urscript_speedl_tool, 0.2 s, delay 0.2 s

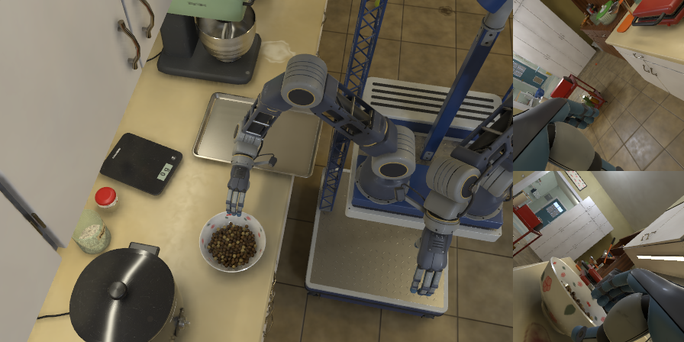R -62 1264 642, -12 77 -63, -15 -64 -75, 40, tips 13 13 105, 18 66 105, 3 65 105, -10 67 102. L 324 992 367, 0 100 0, 20 0 98, 81, tips 13 10 103, 18 -89 104, 3 -89 105, -11 -90 102. Camera 1341, -1 86 52, 100 1 0

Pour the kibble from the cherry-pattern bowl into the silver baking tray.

speedl(in_tool([-0.001, -0.016, 0.055, 0.00, 0.00, 0.00]), a=5) # right
rq_move(167) # right
set_thumb([0.000, 0.010, 0.000]) # right
set_index([0.000, -0.015, 0.000]) # right
set_middle([0.000, -0.010, 0.000]) # right
set_ring([0.000, -0.015, 0.000]) # right
speedl(in_tool([0.000, 0.000, 0.000, 0.00, 0.00, 0.00]), a=5) # left
rq_move(0) # left
set_thumb([0.000, 0.000, 0.000]) # left
set_index([0.000, 0.000, 0.000]) # left
set_middle([0.000, 0.000, 0.000]) # left
set_ring([0.000, 0.000, 0.000]) # left
